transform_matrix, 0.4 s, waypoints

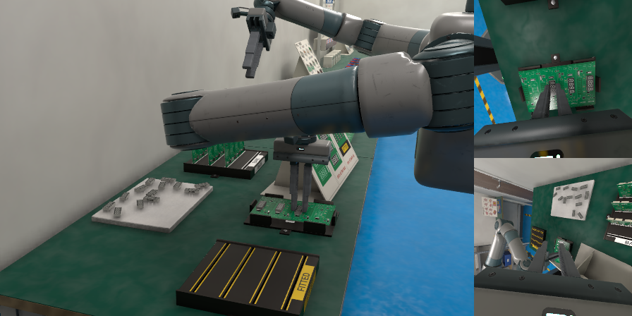R 622 -244 338, -11 70 -71, 11 -70 -71, 30. L 398 -75 42, 0 -1 -100, 99 17 0, 15. Base. Camera 27 980 516, 44 -85 -30, -89 -46 1
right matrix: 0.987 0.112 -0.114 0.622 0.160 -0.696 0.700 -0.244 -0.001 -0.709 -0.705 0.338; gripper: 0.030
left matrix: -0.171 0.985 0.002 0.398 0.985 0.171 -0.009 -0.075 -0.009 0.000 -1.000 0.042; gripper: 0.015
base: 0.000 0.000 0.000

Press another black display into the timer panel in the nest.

right matrix: 0.987 0.114 -0.113 0.621 0.160 -0.696 0.700 -0.245 0.001 -0.709 -0.705 0.338
left matrix: -0.175 0.985 -0.001 0.396 0.984 0.175 -0.011 -0.076 -0.011 -0.003 -1.000 0.038; gripper: 0.000
